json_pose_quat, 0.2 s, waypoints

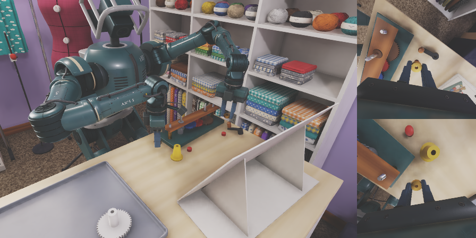R 393 -131 41, 0 1 -100, 71 -70 -1, 25. L 519 142 85, -1 -2 -100, 99 17 -1, 25. Base. Camera 843 -605 520, -52 69 -51, 78 62 4
{"right": {"position": [0.393, -0.131, 0.041], "rotation": [0.006, -0.922, -0.388, 0.000], "gripper": 0.025}, "left": {"position": [0.519, 0.142, 0.085], "rotation": [0.002, 0.644, 0.765, -0.010], "gripper": 0.025}, "base": [0.000, 0.000, 0.000]}

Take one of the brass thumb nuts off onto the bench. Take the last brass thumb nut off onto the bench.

{"right": {"position": [0.393, -0.132, 0.018], "rotation": [0.004, -0.925, -0.380, -0.002], "gripper": 0.000}, "left": {"position": [0.562, 0.122, 0.058], "rotation": [0.006, 0.648, 0.762, -0.008], "gripper": 0.000}}
